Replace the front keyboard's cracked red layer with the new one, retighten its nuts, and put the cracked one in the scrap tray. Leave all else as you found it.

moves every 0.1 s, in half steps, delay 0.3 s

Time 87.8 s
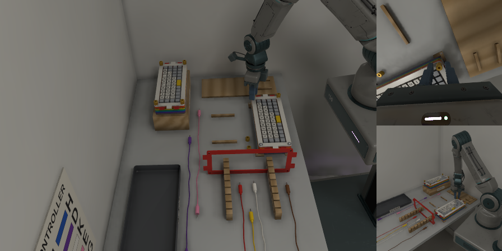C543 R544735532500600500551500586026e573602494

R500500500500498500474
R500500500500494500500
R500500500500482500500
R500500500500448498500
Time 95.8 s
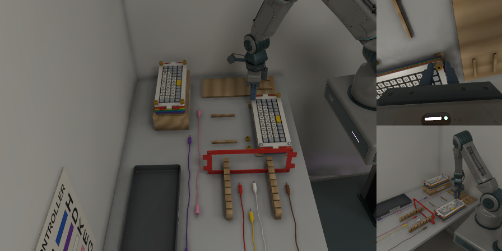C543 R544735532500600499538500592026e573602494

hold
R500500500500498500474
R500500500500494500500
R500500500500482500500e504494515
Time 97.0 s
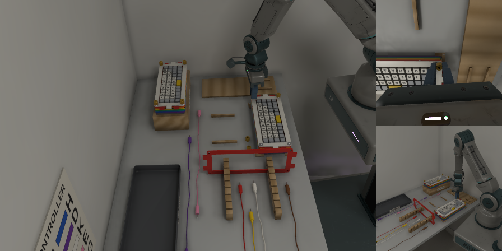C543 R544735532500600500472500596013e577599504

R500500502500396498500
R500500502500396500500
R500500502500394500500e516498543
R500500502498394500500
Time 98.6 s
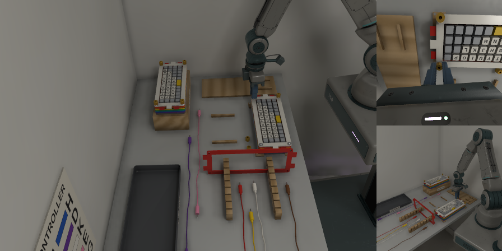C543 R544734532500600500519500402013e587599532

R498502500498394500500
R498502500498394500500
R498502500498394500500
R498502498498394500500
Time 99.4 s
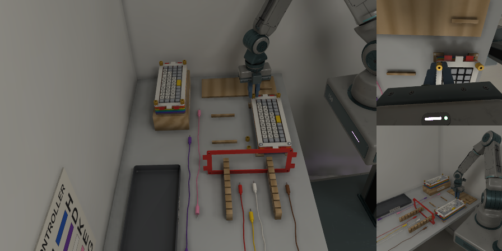C543 R544734533500600500596500529013e594605551

R500502498498394500500
R500502498498402500500
R500502498498438500500
hold
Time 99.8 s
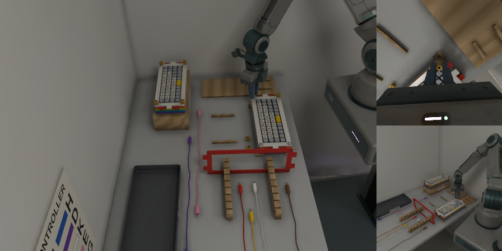C543 R544733533500600501547500588013e598611559

R500502500498496500500
hold
hold
R500502500500508498513
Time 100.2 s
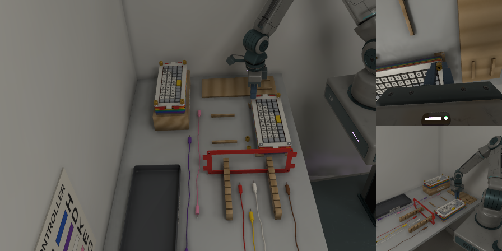C543 R544733533499600501512500599013e599613562

R500502500500520500500e498502500
R500502500500552500500
R502500498500586500500
R500498498500604500500
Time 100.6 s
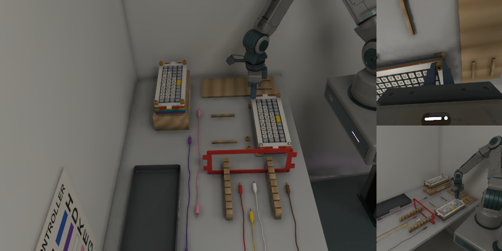C543 R543734533500600500515500599026e598613562

R500500500500606500500
R500500502502606500500
R500500500502606500500e485480463
R500498498500606500500
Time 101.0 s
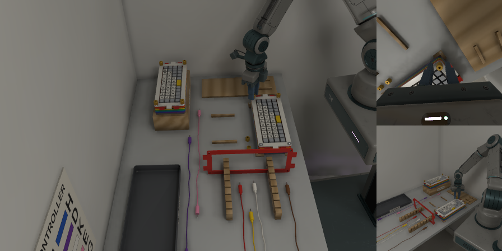C543 R544734532500600500570500571026e596608555

R500500500500606500500
R498500502502606498500
R498500500500606498500
R500498500500606500500
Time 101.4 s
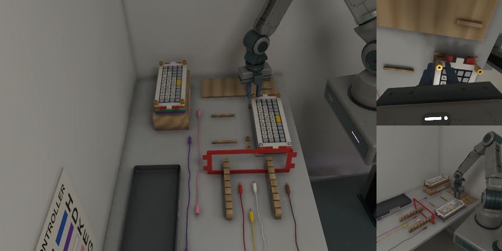C543 R544734533500600500600500501026e593603547

R502498500502606500500
R500500500502606500500
R500500500500606500500
R500500500500606500500
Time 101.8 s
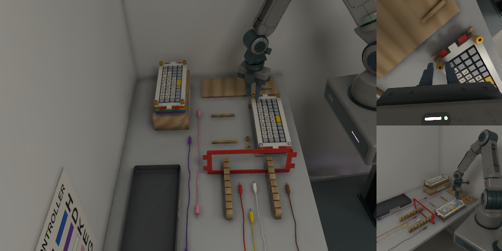C543 R544734533500600500571500430026e589600538

R500500500502604500500
R500500500502604500500e489494468
R500498500500606500500
R502498500500606500500
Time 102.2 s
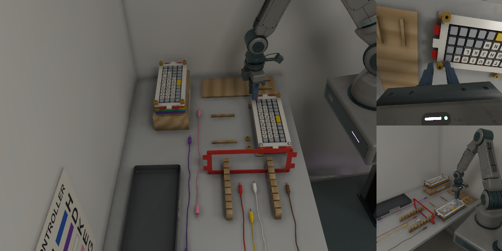C543 R544734532500600500510500400026e587599531

R500500500502604500500
R500500500502604500500
R500500500500606502500
R500500500500606502500
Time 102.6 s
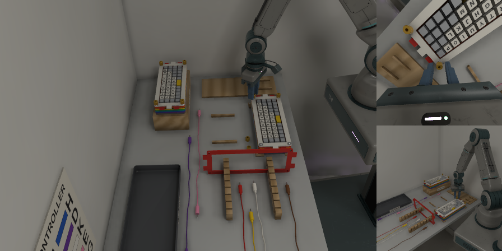C543 R544734532500600500429500429026e583597522

R500500500500606500500
R500500500500606500500
R500500500500604500500
R502500500502604500500e488502470
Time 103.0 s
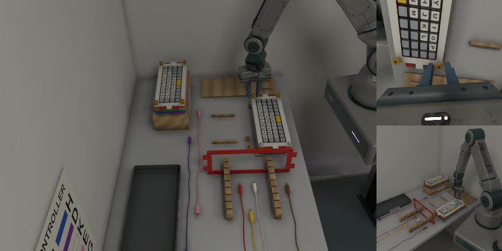C543 R544734532500600500400500500026e581597514

R500500500502604500500
R500500500502606502500
R500500500500606502500
R500500500500606502500
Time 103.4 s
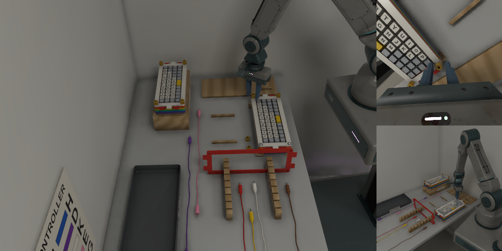C543 R544734532500600500423500563026e579598509

R500500500500604500500
R500500498500604500500
R500500500500598500500
R502500500502562500500
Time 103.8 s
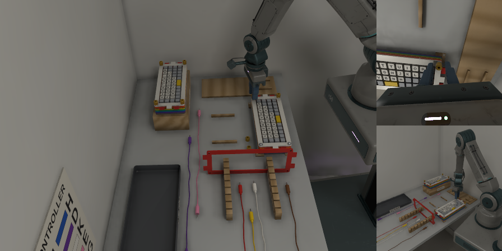C543 R544734532500600500500500600026e575600499

R500500500502522500500
R500500500
hold
hold
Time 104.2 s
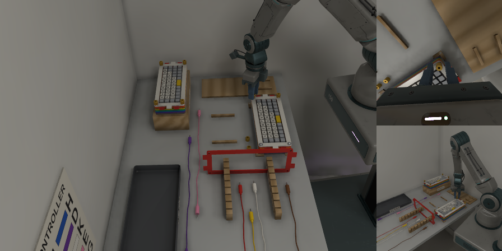C543 R544734532500600500553500585026e573602494

hold
R500500500500494500474
R500500500500482500500
R500500500500448500500
R500500500498414500500
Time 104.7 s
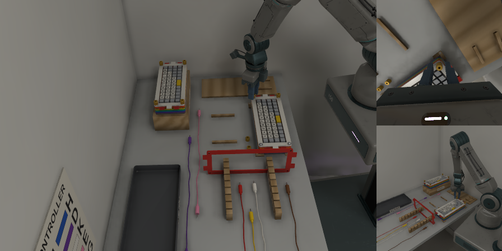C543 R544735532500600500554500584025e573602494

R502500500498398498500e517486545
R502500500500394498500
R502500502500394500500
R502500502500394498500
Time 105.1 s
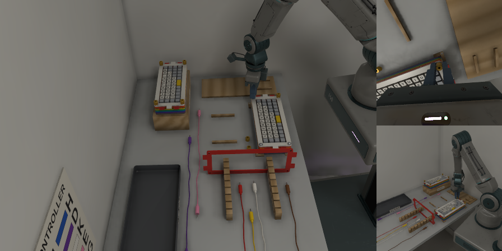C543 R544734532500600500511500599014e576600500

R500500502500396498500
R500500502500396498500
R500500502500394500500
R499500504498394500500
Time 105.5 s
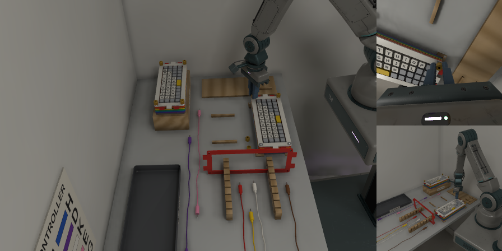C543 R544734532500600500437500578014e578598508

R499500504498394498500
R500500502500394498500
R500500502500394500500
R500500502500396500500e512500538
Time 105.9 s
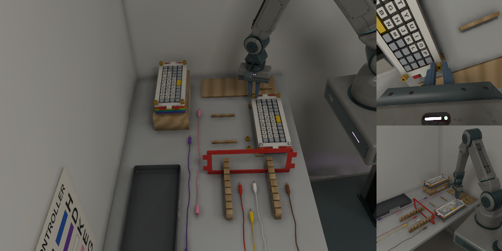C543 R544734532500600499401500510014e581597515

R500500502500396500500
R498500502500394500500
R498500502500394500500
R498500502500394500500
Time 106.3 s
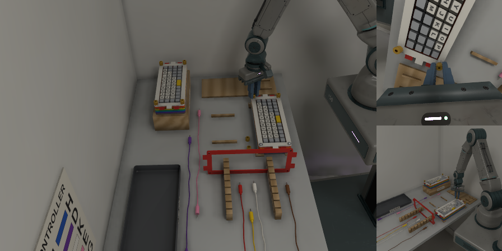C543 R544734532500600500422500437014e584597523

R498500502500394500500
R498500502500394500500
R498500502500394500500
R498500500500394500500e516512543
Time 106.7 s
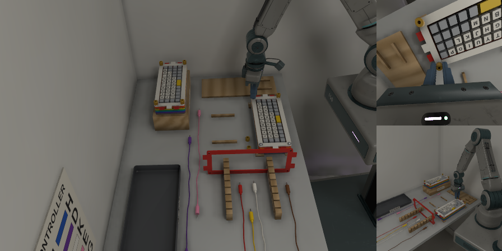C543 R544734532500600500490500401014e587598530

R498500500500396498500
R498500500498396498500
R498500500498394500500
R498500500498394500500
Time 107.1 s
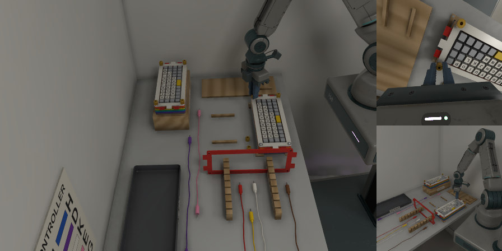C543 R544734532500600500563500423014e590600539

R500500498498394500500
R500500498498394500500
R500500498498394500500
R500502498498394500500e517528547
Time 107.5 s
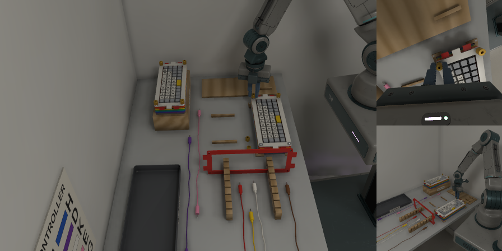C543 R544733533500600500599500490014e593603547

R500502498498394500500
R500500498498394500500
R500500498498394500500
R500500500498402500500
